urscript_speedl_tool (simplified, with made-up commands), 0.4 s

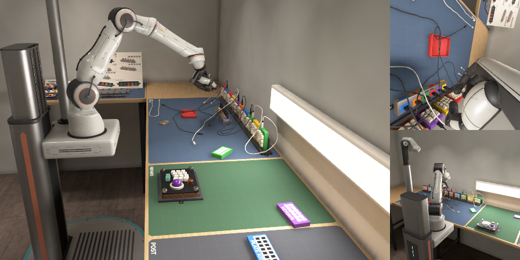R 102 475 1923, 71 65 28, -56 27 79, 8, tips 24 45 155, 25 88 157, 9 62 105, -14 57 94, -30 55 84. Base. Camera 659, 0 35 94, 100 -1 0

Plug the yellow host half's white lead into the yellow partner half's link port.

speedl(in_tool([0.133, -0.074, -0.055, -0.29, 0.46, -0.45]), a=5)
rq_move(240)
set_thumb([0.000, 0.000, 0.000])
set_index([0.000, 0.000, 0.000])
set_middle([0.000, 0.000, 0.000])
set_ring([0.000, 0.000, 0.000])
set_little([0.000, 0.000, 0.000])
set_base([0.000, 0.000, 0.000])
